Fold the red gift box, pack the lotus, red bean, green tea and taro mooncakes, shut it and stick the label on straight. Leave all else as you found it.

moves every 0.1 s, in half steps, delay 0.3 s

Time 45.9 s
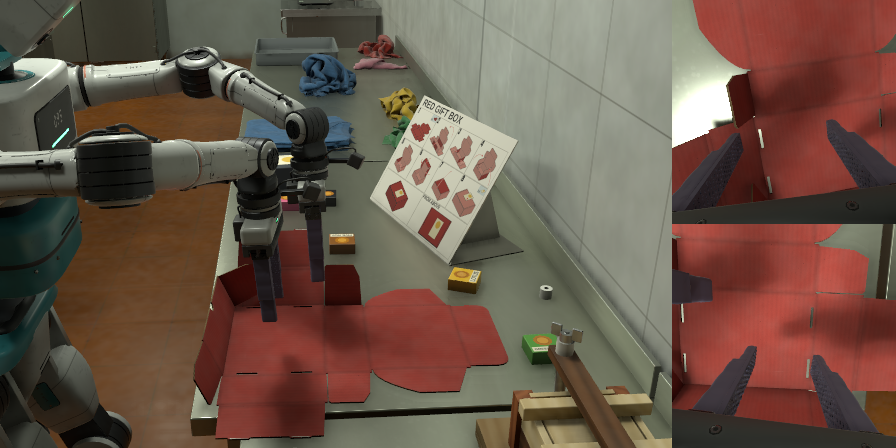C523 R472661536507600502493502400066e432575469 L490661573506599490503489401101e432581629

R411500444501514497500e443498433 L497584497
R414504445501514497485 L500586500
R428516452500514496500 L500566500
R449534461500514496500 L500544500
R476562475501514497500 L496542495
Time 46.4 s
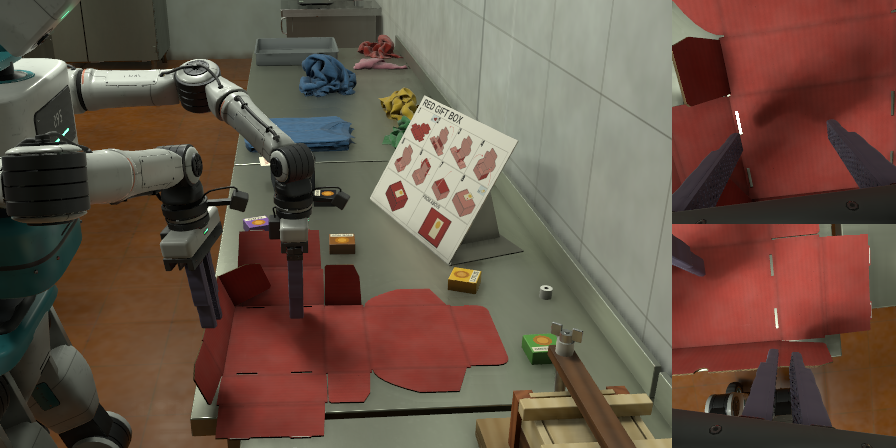C523 R446659520513599502479505402015e418572449 L480676565500600500504500400102e433587620

R502582488501514497500 L492546492
R515584494501512497500 L492550492
R518570497501508497500 L492552492
R514540496 L492552491
R508514499500502500500
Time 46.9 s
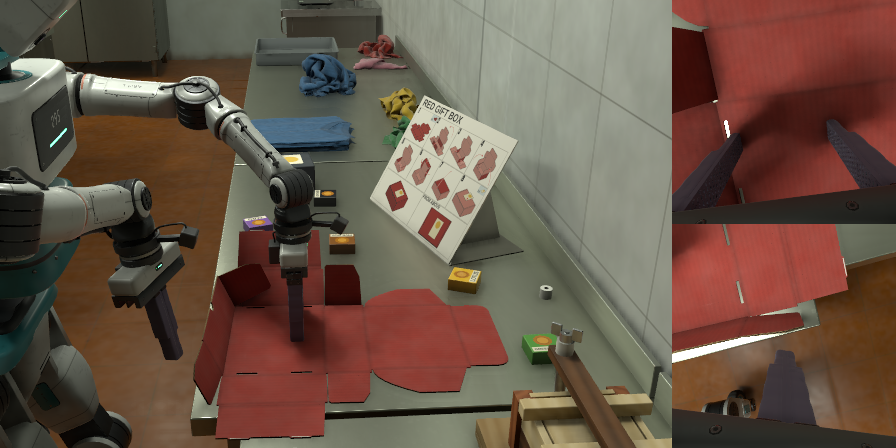C523 R434671511518598501466507406000e411580440 L480686565501600500504500400102e433594618

hold
hold
R506502500 L492552492
hold
R508504499
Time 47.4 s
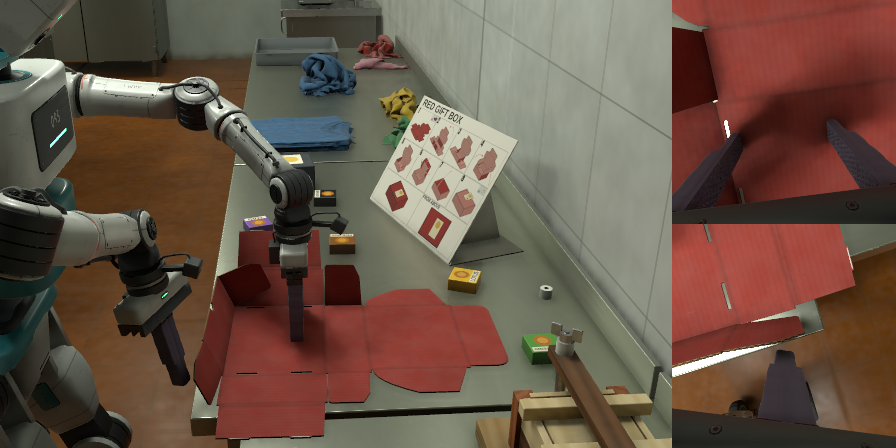C523 R436680511520598501462508408000e413585442 L480686565501600500504500400102e433594618

R510504498
R510504498
hold
hold
R529504488499494503500e497492497 L492550492
R554504479497488503500e497488497 L492548492
